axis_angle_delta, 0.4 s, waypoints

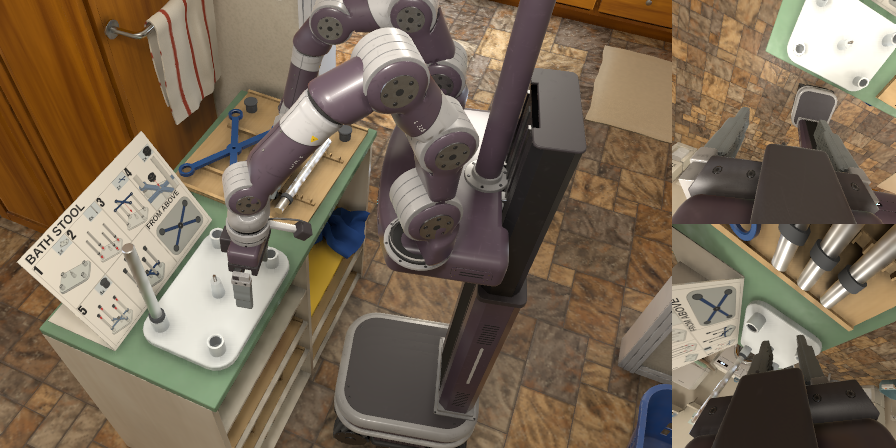R 448 -80 927, 28 51 -82, -81 -33 -48, 36. L 343 326 1163, 4 5 -100, 1 -100 -5, 94. Base. Camera 100 887 2051, 10 -62 -78, -98 -18 1

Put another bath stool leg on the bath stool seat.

right position: -4.4 -10.3 -2.2; rotation: 0.22 0.65 -0.73 38.0
left position: 0.0 0.0 0.0; rotation: 0.93 0.36 0.07 0.1
base: 0.0 0.0 0.0
